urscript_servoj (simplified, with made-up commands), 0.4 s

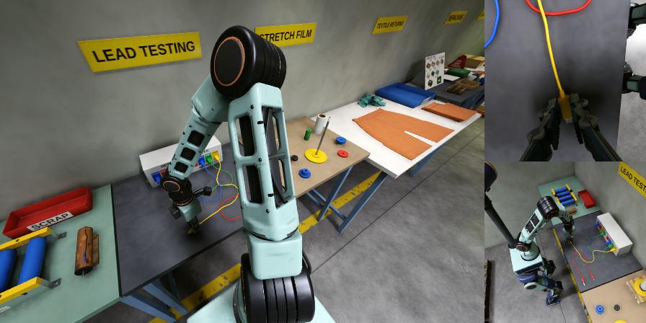R joints 27 34 43 132 -48 31 -49, 377 64 30, 0 0 -100, -97 -22 0, 16. Torso joints 381. Base. Camera -9 90 683, 62 -40 -68, -54 -84 0
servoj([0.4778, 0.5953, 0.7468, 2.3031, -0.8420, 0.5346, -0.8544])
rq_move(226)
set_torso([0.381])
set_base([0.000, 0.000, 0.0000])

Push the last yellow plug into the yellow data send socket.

servoj([0.5399, 0.4755, 0.8145, 2.1837, -0.5536, 0.6920, -0.7048])
rq_move(255)
set_base([0.000, 0.000, 0.0001])
